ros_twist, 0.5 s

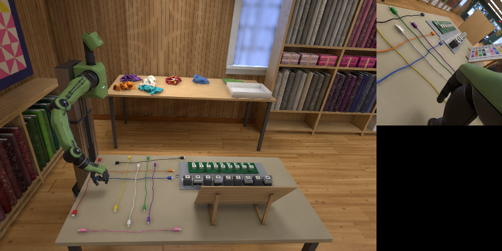R 331 -683 909, 12 -15 -98, 96 27 8, 18, tips 15 24 124, 15 70 125, 6 44 75, -10 40 66. Base. Camera 797 -1609 1801, -1 88 -47, 100 5 6

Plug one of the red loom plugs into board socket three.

twist: {linear: {x: -0.129, y: -0.238, z: 0.072}, angular: {x: -0.75, y: -0.19, z: -0.01}}
gripper: {position: 0.018}
thumb: {thumb_x: 0.000, thumb_y: 0.000, thumb_z: 0.000}
index: {index_x: 0.000, index_y: 0.000, index_z: 0.000}
middle: {middle_x: 0.000, middle_y: 0.000, middle_z: 0.000}
ring: {ring_x: 0.000, ring_y: 0.000, ring_z: 0.000}
cmd_vel: {linear: {x: 0.000, y: 0.000}, angular: {z: 0.000}}
